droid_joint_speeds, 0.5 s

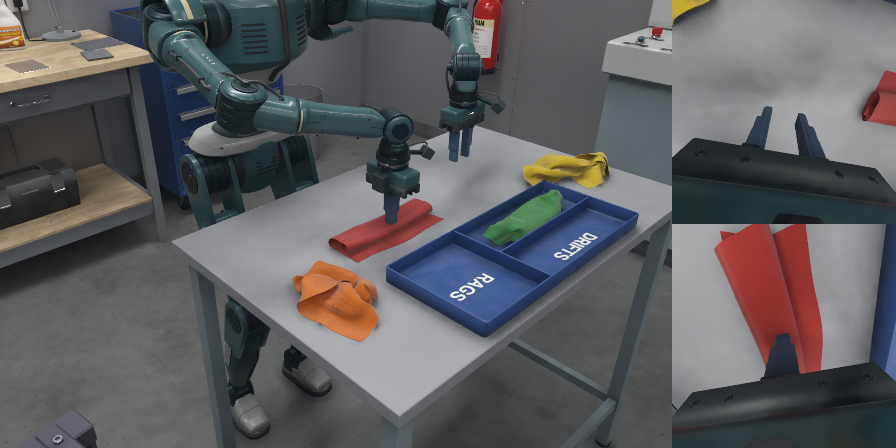R joints 74 8 -95 71 -102 78 -25, 485 7 31, -1 1 -100, 100 0 -1, 0. L joints 78 59 -94 104 -100 78 47, 443 285 83, 1 0 -100, 1 -100 0, 34. Torso joints 468. Base. Camera 1268 -837 665, -65 57 -49, 67 75 -2

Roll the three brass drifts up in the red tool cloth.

[0.01, -0.08, 0.02, -0.23, 0.03, -0.01, -0.15, 1.00, 0.00, 0.00, 0.00, 0.00, 0.00, 0.00, 0.00, 0.69, 0.000, 0.000, 0.000, 0.000]
